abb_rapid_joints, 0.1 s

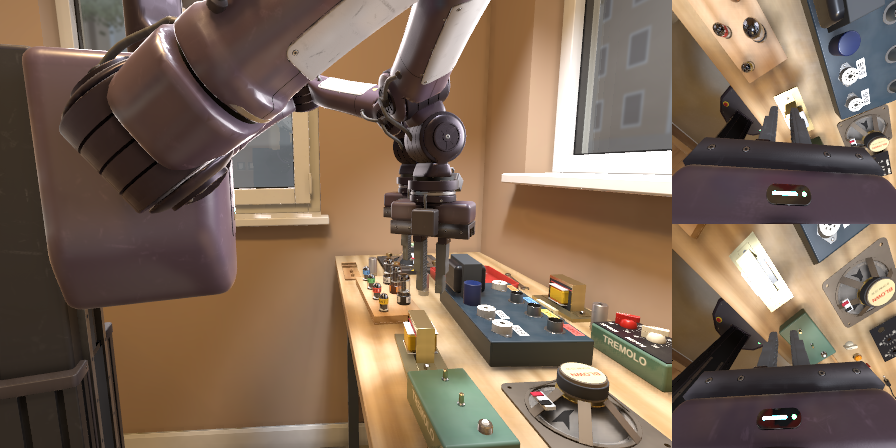R joints 127 31 -115 117 -71 25 133, 411 -105 167, 0 0 -100, 66 -75 0, 17. L joints 125 18 -118 98 -69 30 29, 478 62 167, 0 0 -100, 66 -76 0, 17. Torso joints 685. Base. Camera 120 -562 338, 30 94 -15, 95 -31 -2
T_ROB_R: MoveAbsJ [126.7,31.0,-114.9,117.4,-71.3,25.1,132.6], vmax, fine, tool0;
T_ROB_R: g_MoveTo 17.0;
T_ROB_L: MoveAbsJ [124.5,17.6,-118.4,98.4,-68.7,29.7,29.2], vmax, fine, tool0;
T_ROB_L: g_MoveTo 16.9;
Set_torso [685.0];
Set_base [0.0,0.0,0.0];

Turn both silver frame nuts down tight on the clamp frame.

T_ROB_R: MoveAbsJ [128.7,30.7,-116.4,117.6,-70.1,26.5,132.6], vmax, fine, tool0;
T_ROB_L: MoveAbsJ [125.1,17.7,-118.4,98.1,-69.1,30.4,28.6], vmax, fine, tool0;
